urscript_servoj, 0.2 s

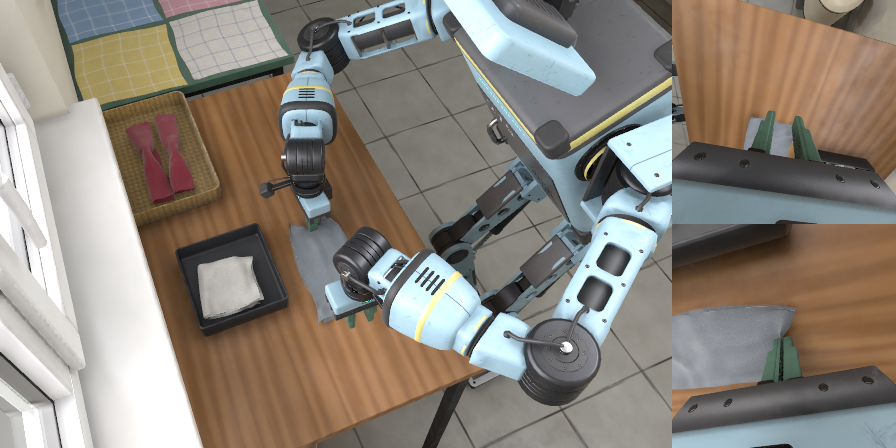R joints 93 29 -78 98 69 -89 65, 494 -106 13, 0 6 -100, 2 -100 -6, 2. L joints 115 39 -89 101 87 -89 -28, 513 179 114, -1 0 -100, 100 0 -1, 25. Torso joints 379. Base. Camera 751 629 1148, -22 -52 -83, -92 39 0
servoj([1.6296, 0.5106, -1.3673, 1.7136, 1.2111, -1.5460, 1.1358]) # right
rq_move(250) # right
servoj([2.0044, 0.6802, -1.5577, 1.7663, 1.5206, -1.5515, -0.4878]) # left
rq_move(198) # left
set_torso([0.379])
set_base([0.000, 0.000, 0.0000])

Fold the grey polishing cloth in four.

servoj([1.6467, 0.4992, -1.3632, 1.7163, 1.2241, -1.5792, 1.1485]) # right
rq_move(255) # right
servoj([2.0046, 0.6810, -1.5575, 1.7672, 1.5207, -1.5515, -0.4877]) # left
